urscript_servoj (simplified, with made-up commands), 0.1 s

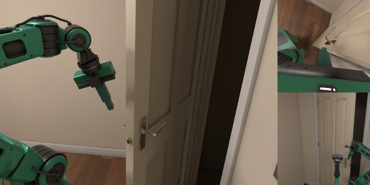R joints -24 -43 -9 128 28 67 114, 509 -95 1144, 41 4 -91, 75 -59 30, 0. Camera 192 -653 1424, 60 73 -33, 78 -63 2
servoj([-0.4247, -0.7445, -0.1533, 2.2359, 0.4856, 1.1718, 1.9913])
rq_move(255)

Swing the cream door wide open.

servoj([-0.4054, -0.7958, -0.3061, 2.1841, 0.4328, 1.2205, 1.7508])
